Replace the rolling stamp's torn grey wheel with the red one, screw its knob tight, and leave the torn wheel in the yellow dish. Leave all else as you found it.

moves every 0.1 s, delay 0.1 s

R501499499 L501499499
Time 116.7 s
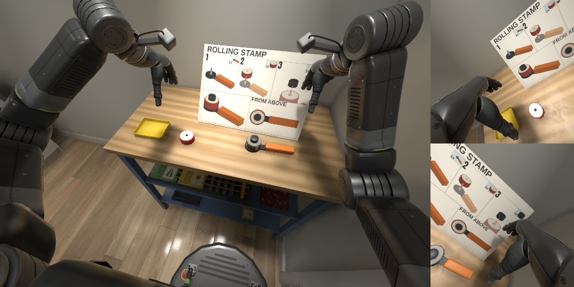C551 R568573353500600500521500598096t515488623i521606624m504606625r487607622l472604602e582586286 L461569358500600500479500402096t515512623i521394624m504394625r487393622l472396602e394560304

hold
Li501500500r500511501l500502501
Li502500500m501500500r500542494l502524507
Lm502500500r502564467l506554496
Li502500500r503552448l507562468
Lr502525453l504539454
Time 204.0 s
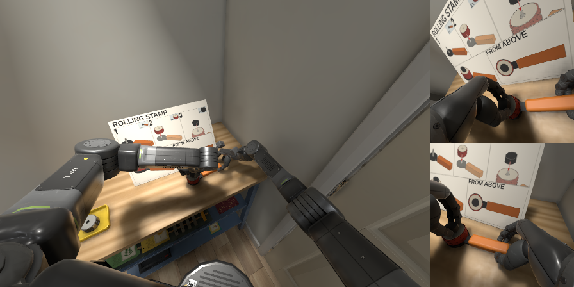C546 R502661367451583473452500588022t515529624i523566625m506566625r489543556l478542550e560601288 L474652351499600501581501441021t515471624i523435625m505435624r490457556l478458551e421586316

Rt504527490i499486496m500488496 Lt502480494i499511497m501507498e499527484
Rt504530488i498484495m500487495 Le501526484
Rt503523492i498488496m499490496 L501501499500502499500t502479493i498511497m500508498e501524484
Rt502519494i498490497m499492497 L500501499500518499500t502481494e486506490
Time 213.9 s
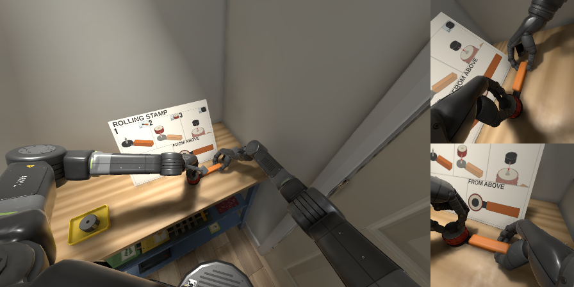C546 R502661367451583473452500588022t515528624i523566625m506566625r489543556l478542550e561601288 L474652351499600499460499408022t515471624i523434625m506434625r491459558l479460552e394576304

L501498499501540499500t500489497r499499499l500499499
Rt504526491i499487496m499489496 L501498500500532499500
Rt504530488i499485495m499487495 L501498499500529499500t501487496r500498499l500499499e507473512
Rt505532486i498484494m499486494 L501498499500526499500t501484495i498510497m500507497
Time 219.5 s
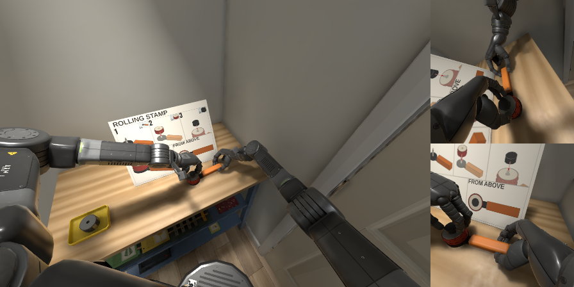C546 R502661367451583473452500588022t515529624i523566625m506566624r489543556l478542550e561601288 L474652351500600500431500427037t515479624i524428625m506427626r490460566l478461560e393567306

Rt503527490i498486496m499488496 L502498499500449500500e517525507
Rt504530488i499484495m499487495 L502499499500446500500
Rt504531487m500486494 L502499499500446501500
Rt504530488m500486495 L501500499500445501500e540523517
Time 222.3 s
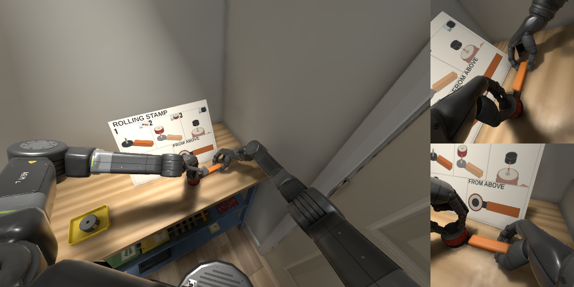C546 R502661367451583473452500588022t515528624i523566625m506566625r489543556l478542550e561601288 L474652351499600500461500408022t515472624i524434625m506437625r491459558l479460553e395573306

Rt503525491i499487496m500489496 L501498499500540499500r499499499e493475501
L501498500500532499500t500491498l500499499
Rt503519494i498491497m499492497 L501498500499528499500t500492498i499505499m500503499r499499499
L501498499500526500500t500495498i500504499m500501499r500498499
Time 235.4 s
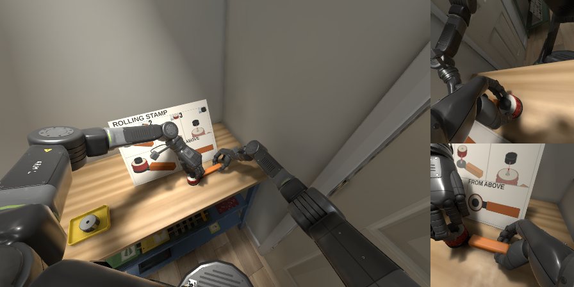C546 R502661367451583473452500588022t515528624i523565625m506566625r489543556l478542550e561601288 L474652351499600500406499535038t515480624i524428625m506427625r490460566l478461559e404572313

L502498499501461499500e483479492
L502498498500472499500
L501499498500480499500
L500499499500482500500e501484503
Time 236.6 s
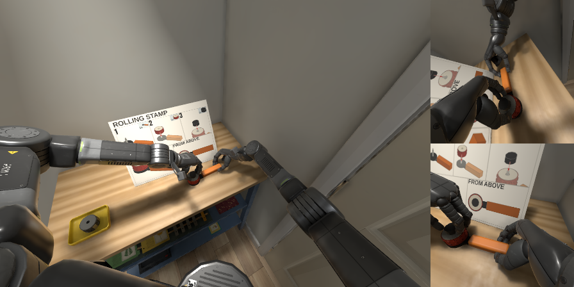C546 R502661367451583473452500588022t515528624i523565625m507566625r489543556l478542550e561601288 L474653350500600499430499429038t515480624i524428625m506427625r490460566l478461559e393567306

L502499500501451500500
L502498500501446500500
L501499499500445501500e533524516
L501500498500446501500
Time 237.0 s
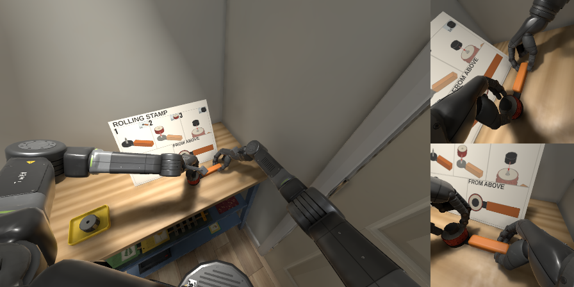C546 R502661367451583473452500588022t515528624i523565625m506566625r489543556l478542550e561601288 L474652351501600500498500400038t515480624i524428625m506427625r490460566l478461559e402580309

L501499499500446501500
L501500498499446501500e543522513
L501500498499451501500
L502499498499470501500
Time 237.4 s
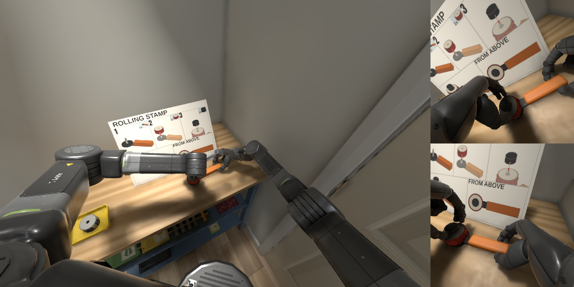C546 R502661367451583473452500588022t515528624i523565625m506566625r489543556l478542550e561601288 L474652351501600501569500427038t515480624i524428625m506427625r490460566l478461559e418588314

L501499498499489501500
hold
L500499499500500500500
L501499499
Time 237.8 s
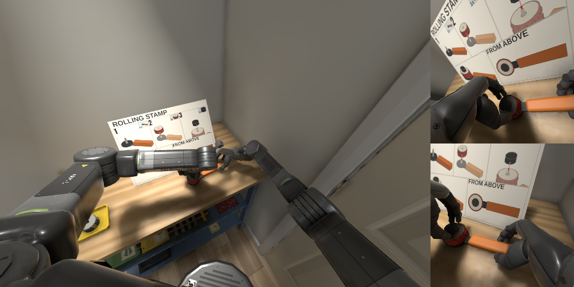C546 R502661367451583473452500588022t515528624i523565625m506566625r489543556l478542550e561601288 L474652351500600500581500441038t515480624i524428625m506427625r490460566l478461559e420590314

hold
Lt500496500i500503500m500503500
Lt500495500i500504500m500504500
Lt500495500i500504500m500504500
Lt500496500i500504500m500504500
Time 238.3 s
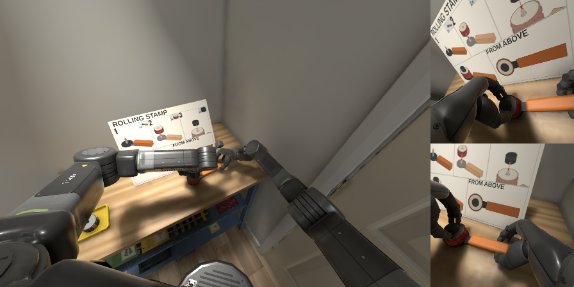C546 R502661367451583473452500588022t515528624i523565625m506566625r489543556l478542550e561601288 L474652351500600500581500441030t515476624i524431625m506431625r490460566l478461559e420590314

Lt500496500i500504500m500504500
Lt500495499i499501500m500502500
Lt502478493i498509497m500509496r500500498l501500499
Lt504462483i497517494m499516492r500500497l501500497
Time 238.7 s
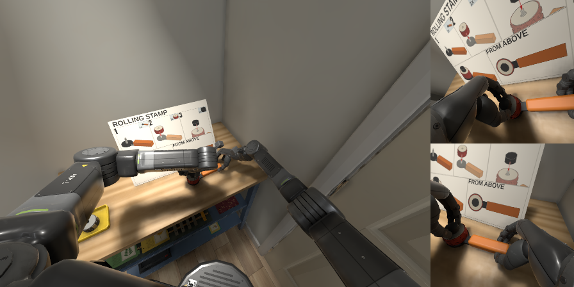C546 R502661367451583473452500588022t515528624i523565625m506566625r489543556l478542550e561601288 L474652351500600500581500441023t515472624i524433625m506434625r490460566l478461559e420590314

L501499499500505500500t505460480i497521492m499518491
L501498499500524500500t504462482i497522492m499518492r500500497
L500498499500543500500t503470488i498518494m501514495r500500497l501499498e468480495
L500498499500553500500t502477492i499515496m501510497l501499498
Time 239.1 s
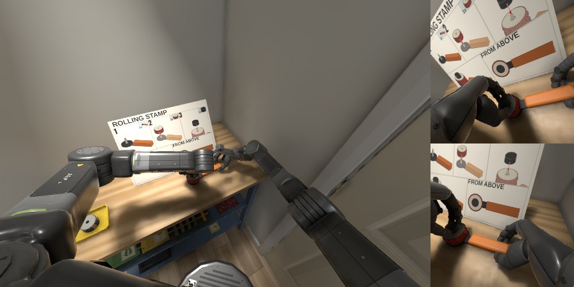C546 R502661367451583473452500588022t515528624i523565625m506566625r489543556l478542550e561601288 L474653351500600500558500419020t515470623i523434625m505436624r490460562l479461556e413586313

L500498499500555500500i499513497r500500497l500499498
L501498499500555499500t501479492i499512497m500509496l500500498e460474485
L502498499500555499500t501481494i499510497m500508497r500499497l500500498
L502498499500554499500t501485496i499508498m500506498l500499498
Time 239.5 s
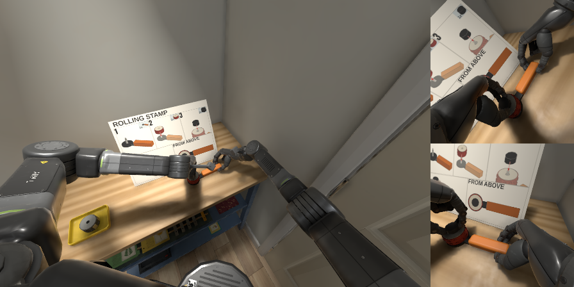C546 R503661367451583473452500588022t515528624i523565625m506566625r489543556l478542550e561601288 L474653351499600499483499401021t515471624i524434625m506436624r490460559l479460553e398576307

L501498498500552499500t501487496i499507498m500505498r500499497l500499498e482474493
L501498499500542499500t501488496m500504498r500499498
L501498500500533499500t501489497l500499499
L501498499500529499500t501486496i499508498m500505498r500499499
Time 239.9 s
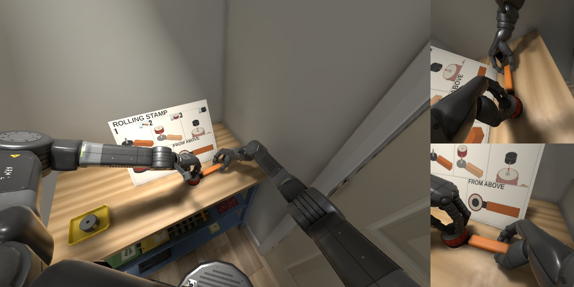C546 R502661367451583473452500588022t515528624i523565625m506566625r489543556l478542550e561601288 L474653351500600500428499430022t515472624i524434625m506436624r490458557l478459551e394566306

L501498499500527499500r499499499
L501497500500522500500t501483495i499509498m500506498
L500497501501518501500e509486508
L501498500501516501500t501482495i499510498m500507498
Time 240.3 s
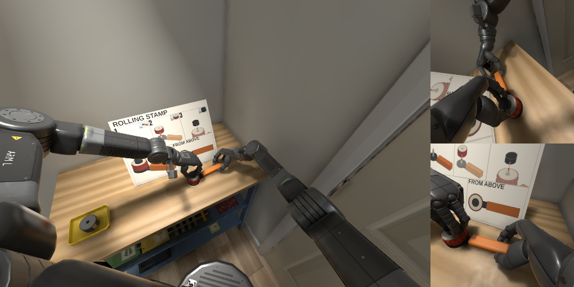C546 R502661367451583473452500588022t515528624i523565625m506566625r489543556l478542550e561601288 L474652351500600500410500457021t515471624i524435625m506436624r490458556l478458551e398556311

L501499498500516500500t501483495r500499500
L501498498500517500500e494523493
L501499498500517500500t501485496i498508498m500505498
L501499498500524500500t500488497i498506498m500504499e501527496
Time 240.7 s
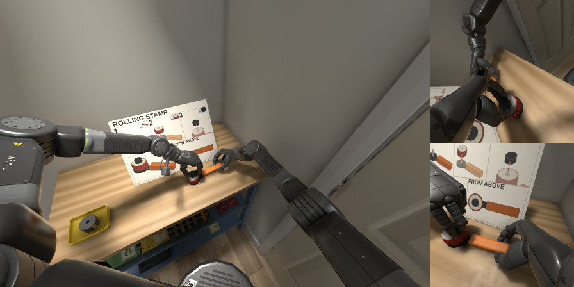C546 R502661367451583473452500588022t515528624i523565625m506566625r489543556l478542550e561601288 L474652351500600500403500477021t515471624i524435625m506436625r490457556l478458551e397562310

L501498499500537500500t500489498m500503499
L500499499500547500500t500489497
L501498499500552500500t501490498
L501499498500554500500
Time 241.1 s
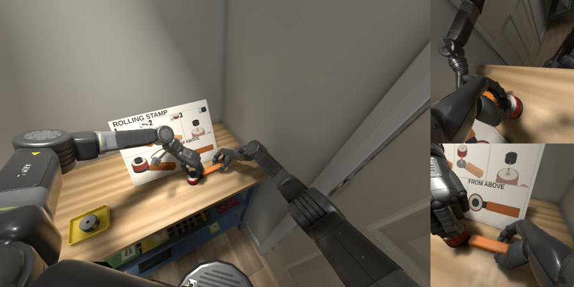C546 R502661367451583473452500588022t515528624i523565625m506566625r489543556l478542550e561601288 L474653351500600500408500540022t515472624i523434625m506435625r490457556l478458551e405573313

L501499498501555500500t501488497m500504498e547503523
L501499498501555501500
L500498499501555501500
L500499499501555502500
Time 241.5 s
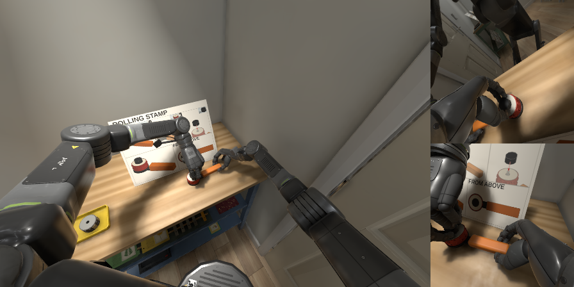C546 R502661367451583473452500588022t515528624i523565625m506566625r489543556l478542550e561601288 L474653350501600500464501593022t515472624i523434625m506436625r490457556l478458551e424575321

L500498499501555502500t501487496i500507498m500505498e543492512
L500498499501547502500t501486496
L499498500501527501500
Lt500488497m500504499
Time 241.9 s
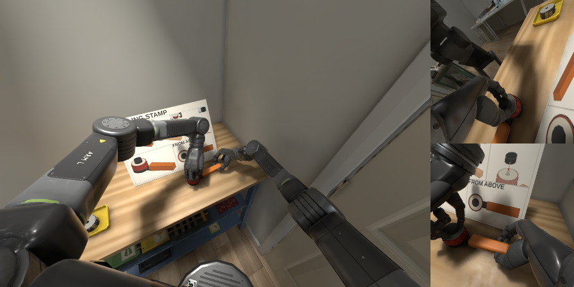C546 R502661367451583473452500588022t515528624i523565625m506566625r489543556l478542550e560601288 L474652350501600500524500597022t515472624i524435625m506436625r490457556l478458551e435573324

Lt500490497i499505498m501503499
L499498499500500501500i499505499
L500498499
Lt501487497i499506499m500504499
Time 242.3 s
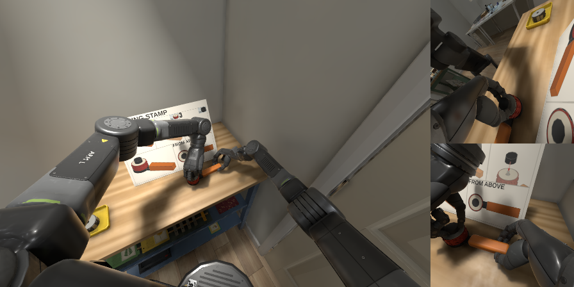C546 R502661367451583473452500588022t515528624i523565625m506566625r489543556l478542550e561601288 L474652351500600500526500597022t514472624i524435625m506436625r490457556l478458551e436573324

Lt501492498i499504499m500502499
Lt500499500i500501500m500501500
Lt500501500i500499500m500499500
Lt500502500i500498500m500498500
Lt500502500i500497500m500497500
Lt500502500i500497500m500497500
Lt500504500i500495500m500494500r500501502l500501502
Lr500502504l501502503
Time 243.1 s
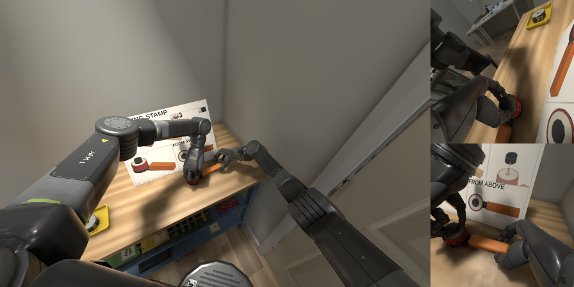C546 R502661367451583473452500588022t515528624i523565625m506566625r489543556l478542550e561601288 L474652351500600500526500597029t514476624i524431625m506432625r490457556l478458551e436573324

Lr500502507l501502506
Ll500501503
L501499499500492500500t501501500
L501499499500472500500r500500502l500500502e488501498
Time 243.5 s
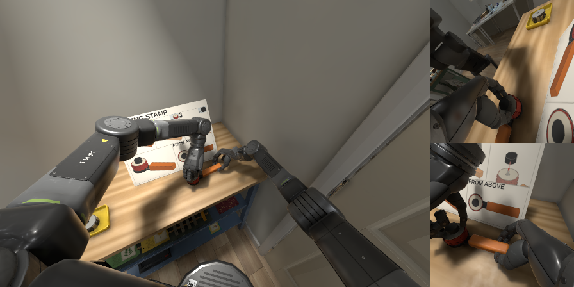C546 R502661367451583473452500588022t515528624i523565625m506566625r489543556l478542550e561601288 L474652351500600500525500597036t514479624i524428625m506428625r490459563l478460556e436573324

L500499499500454500500r500500502
L499499499500447500500i500499500
L499499498500446500500r500500502l501500502e455502487
Rt502522493i499490497m499491497 L500498499500446500500r500501501
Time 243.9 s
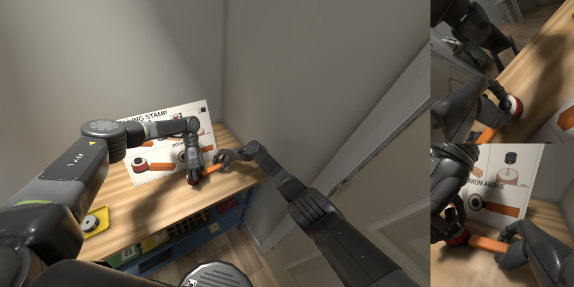C546 R502661367451583473452500588022t515528624i523565625m506566625r489543556l478542550e561601288 L474653351500600500462500593037t515479624i524427625m506428625r490459565l478460558e421574321

L501498499500445499500e452496481
L501499499500445499500l500501501
L501499499500447499500
L501498498501451499500e466488481
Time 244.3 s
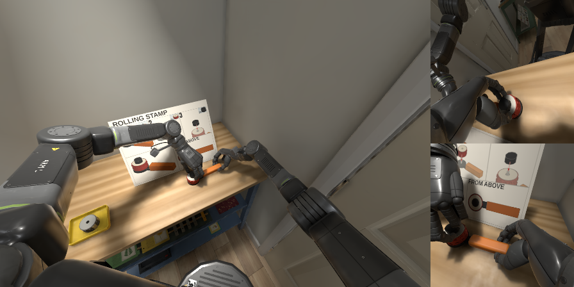C546 R502661367451583473452500588022t515528624i523565625m506566625r489543556l478542550e561601288 L474653351499600500408499539037t515479624i524427625m506428625r490460566l479461560e403572312

L501498498501456500500
L501498499501464499500e486480494
L502499499500474499500
L501498499500479500500
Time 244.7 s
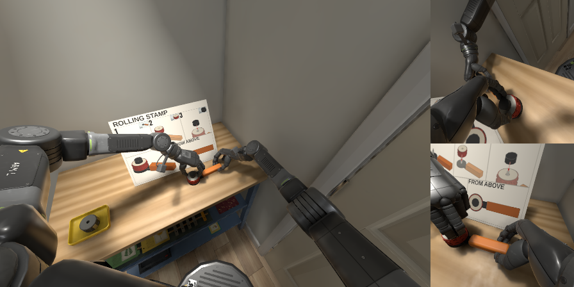C546 R503661367451583473452500588022t515528624i523565625m506566625r489543556l478542550e561601288 L474653351500600500402500482037t515479624i524427625m506428625r490460566l478461560e397564309

L501499498500481500500
L501499498500481500500e501489502
L501499497500480500500
L501499498500478500500
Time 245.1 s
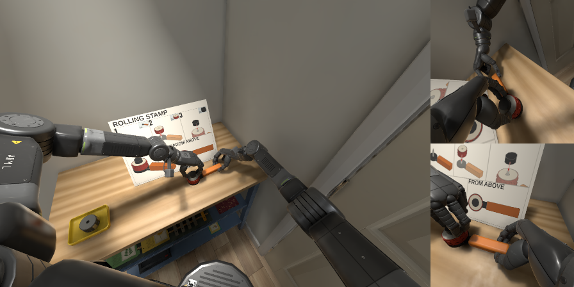C546 R502661367451583473452500588022t515528624i523565625m506566625r489543556l478542550e561601288 L474653351499600500411500455037t515479624i524427625m506428625r490460566l478461560e396560310

L500499499500476500500
L500499500500474500500
L500498500500473500500
L501499500500464500500
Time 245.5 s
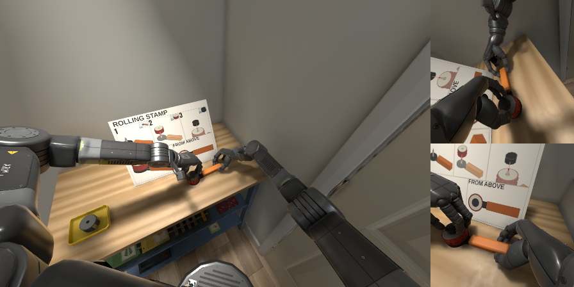C546 R502661367451583473452500588022t515528624i523565625m506566625r489543556l478542550e561601288 L474653351500600499428499431037t515479624i524427625m506428625r490460566l478461560e393567306

L501499500501454500500
L502499499501447500500e522526509
L502499499501445500500
L502499499500446501500
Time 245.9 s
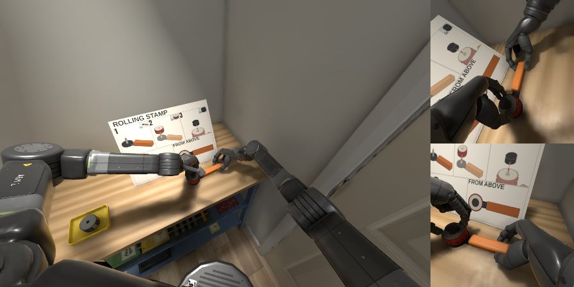C546 R503661367451583473452500588022t515528624i523565625m506566625r489543556l478542550e561601288 L474653351500600500482500402037t515479624i524427625m506428625r490460566l478461560e397578306

L501500499499446501500e541524515
L501499499499446501500
L501499498500448501500
L501500497499465501500
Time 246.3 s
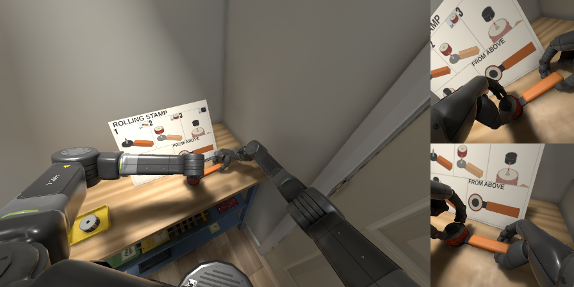C546 R502661367451583473452500588022t515528624i523565625m506566625r489543556l478542550e561601288 L474653351501600500564500423037t515479624i524427625m506428625r490460566l478461560e416590312

Le513503504
L501499499
L501499499500500501500
hold
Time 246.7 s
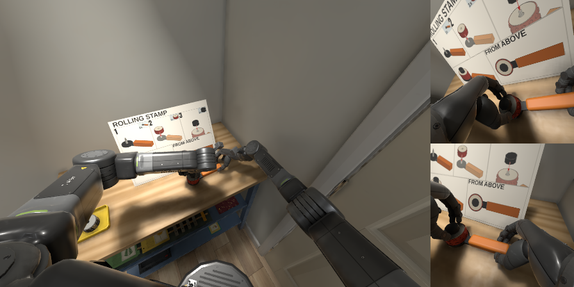C546 R502661367451583473452500588022t515528624i523565625m506566625r489543556l478542550e561601288 L474653351500600500579500438037t515479624i524427625m506427625r490460566l478461560e420591313

hold
Rt501523493 Lt500498500i500502500m500502500
Lt500495500i500505500m500505500
hold
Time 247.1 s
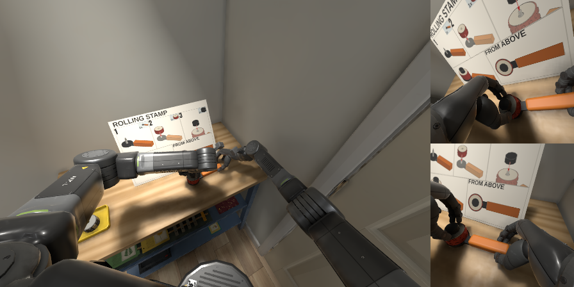C546 R502661367451583473452500588022t515528624i523565625m506566625r489543556l478542550e561601288 L474653351500600500579500439034t515478624i524429625m506429625r490460566l478461560e420591313

Lt500495500i500505500m500505500
Lt500496500i500505500m500505500
Rt501522493 Lt500496500
Lt500493498i499503499m500503499
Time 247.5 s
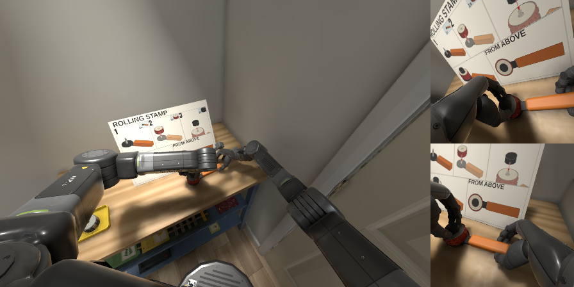C546 R502661367451583473452500588022t515528624i523565625m506566625r489543556l478542550e561601288 L474653351500600500579500439025t515474625i524434626m506434626r490460566l478461560e420591313

Lt502474491i498511496m499511495r500499498l501499498
L501499499500502500500t504460482i497519493m499518491r500500497
L500499499500520500500t504463483l501500497
L500498499500540500500m499519492r500500497l501500497
L500498499500551500500t503466485i497517494m499517492r500500497e461477492
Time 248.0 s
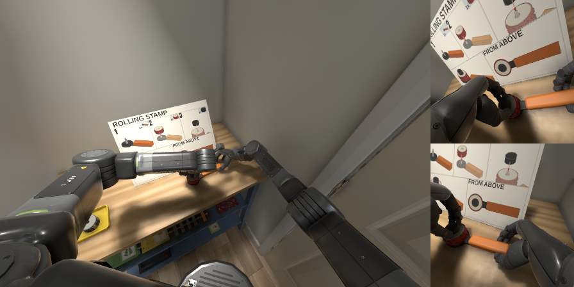C546 R502661367451583473452500588022t515528624i523565625m506566625r489543556l478542550e560601288 L474653351500600500566500425020t516470624i524435625m506435625r490460563l479461557e414589312

L500498499500554499500t502470488i497516495m500516494r500500497l500500498
L501498499500554499500t501474490i498514496m501513495r500500497l500500498
L501498499500555499500t500478492i498512497m501511496l500500498e463474484
L501498498500554499500t500481494i499510497m500510496r500499497l500499498
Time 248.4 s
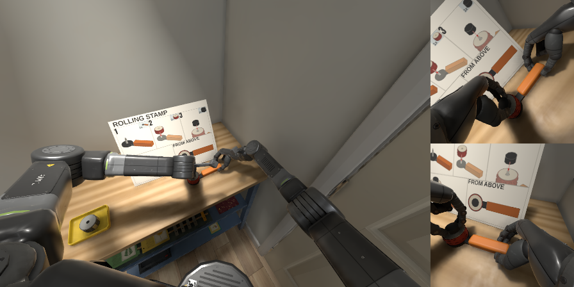C546 R502661367451583473452500588022t515528624i523565625m506566625r489543556l478542550e561601288 L474653351499600500496500400021t516471624i524435625m506435625r490460560l479461554e398578307

L501498498500553499500t499485496i499507498m500508498l500499498
L501498499500544499500t499487496i499506498m500507498r500499498l500499498e490476499
L500498500500534499500
L501498499500527499500t499487496r500499499l500499499
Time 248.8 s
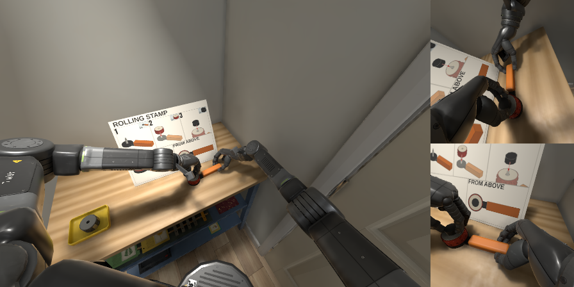C546 R502661367451583473452500588022t514528624i523565625m506566625r489543556l478542550e561601288 L474653351499600500437499422022t516472624i524435625m507435625r490459557l478460552e393571305

L501498499500526500500t499484495i499508498m499509497e511473514
L501498499500524500500t499482494i499509497m499510496r500498499
L500498501501521500500t499483495i499508498m499509497e509486509
L500499500500519500500e502506501
